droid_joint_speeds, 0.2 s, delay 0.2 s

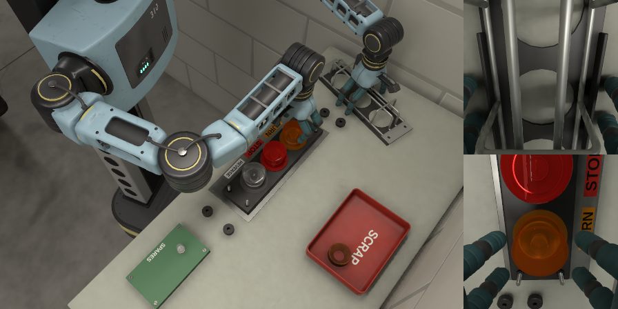R joints 85 10 -84 82 -96 95 90, 469 25 85, 0 0 -100, -95 32 0, 57, tips 19 -36 130, 19 36 131, -19 37 131, -19 -37 131. L joints 84 31 -94 60 89 -82 86, 597 233 14, 0 0 -100, -55 -84 0, 107, tips 19 62 131, 19 -62 131, -19 -62 131, -19 62 131. Torso joints 679. Base. Camera 596 -530 927, -24 44 -87, 91 40 -5

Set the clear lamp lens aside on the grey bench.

[-0.04, 0.81, 0.09, 0.83, 0.09, 0.07, 0.03, 0.49, 0.000, 0.000, 0.000, 0.000, 0.000, 0.000, 0.000, 0.000, 0.000, 0.000, 0.000, 0.000, 0.00, 0.00, 0.00, 0.01, 0.00, 0.00, 0.00, 0.04, 0.000, 0.000, 0.000, 0.000, 0.000, 0.000, 0.000, 0.000, 0.000, 0.000, 0.000, 0.000, 0.000, 0.000, 0.000, 0.00]
